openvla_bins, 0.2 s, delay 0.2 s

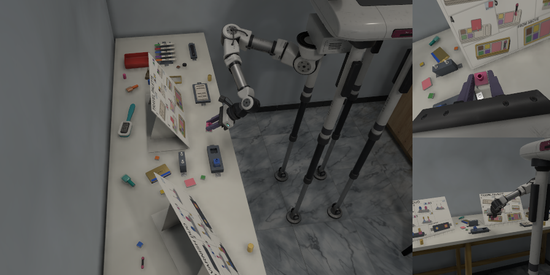R 14 -55 1619, -78 38 49, 6 -74 67, 30. Base. Camera 1271, 1 -68 -74

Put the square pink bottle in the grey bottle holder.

133 148 127 129 120 117 0 128 128 128
